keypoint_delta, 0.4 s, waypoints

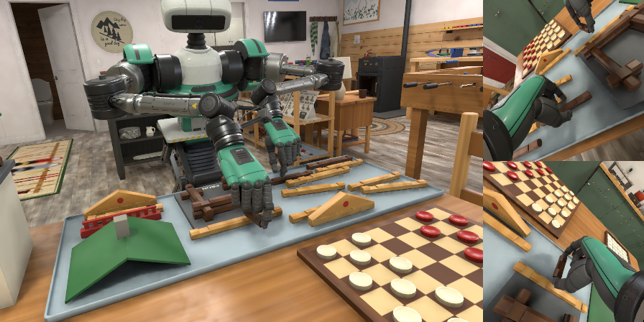R 8 293 541, 0 100 0, 48 0 -88, 32, tips 15 14 124, 16 79 125, 6 44 69, -10 40 61, -21 40 55. L 82 297 787, 0 100 0, -40 0 92, 13, tips 15 -27 124, 15 -67 125, 7 -43 74, -10 -40 66, -21 -40 59. Base. Camera 340, -2 32 95, 100 6 0

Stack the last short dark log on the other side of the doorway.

R457467546496500476505500523t500509499i501491499m500500497r500501497l500500497 L499500500503500496499500504t500500500i500500500m500500499r500500500l500500500 B500500500
